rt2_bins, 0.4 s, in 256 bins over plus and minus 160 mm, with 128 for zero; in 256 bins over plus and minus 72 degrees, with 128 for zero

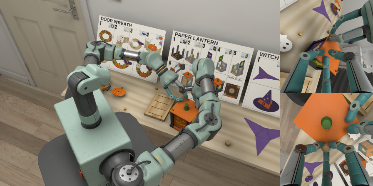R 547 106 141, 0 0 -100, 76 64 0, 19, tips 0 -19 146, 14 9 146, -14 8 146. L 507 185 142, 25 -82 -52, 15 -50 85, 13, tips 0 15 147, 12 -7 147, -13 -7 147. Base. Camera -61 -661 1312, 25 62 -74, 89 -46 -8

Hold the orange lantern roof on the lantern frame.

0 129 127 131 128 128 148 205 128 118 129 137 135 130 118 134 130 128 128 128 128 128 128 211 128 128 128 128 128 128 128 128 128 128 128 128
